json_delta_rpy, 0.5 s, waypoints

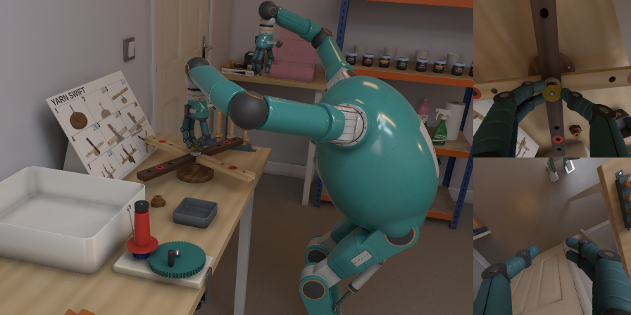R 420 -320 237, 1 1 -100, 41 91 1, 42, tips 0 -30 145, 12 29 147, -12 29 147. L 504 257 104, 0 1 -100, -84 55 1, 19, tips 0 20 144, 12 -16 146, -12 -16 146. Base. Camera 78 1530 617, 21 -90 -38, -97 -25 6

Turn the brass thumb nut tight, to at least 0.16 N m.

{"right": {"position": {"x": -0.1, "y": -0.1, "z": 0.1}, "thumb": {"thumb_x": 0.0, "thumb_y": 0.3, "thumb_z": 0.0}, "index": {"index_x": 0.0, "index_y": -0.2, "index_z": -0.1}, "middle": {"middle_x": 0.0, "middle_y": 0.3, "middle_z": -0.1}}, "left": {"position": {"x": -2.4, "y": -1.5, "z": 0.3}, "rotation": {"roll": 0.0, "pitch": -0.1, "yaw": 11.1}, "grip": 0.22, "thumb": {"thumb_x": 0.0, "thumb_y": 3.3, "thumb_z": 0.0}, "index": {"index_x": 0.0, "index_y": -3.2, "index_z": 0.3}, "middle": {"middle_x": 0.0, "middle_y": -3.4, "middle_z": 0.3}}}
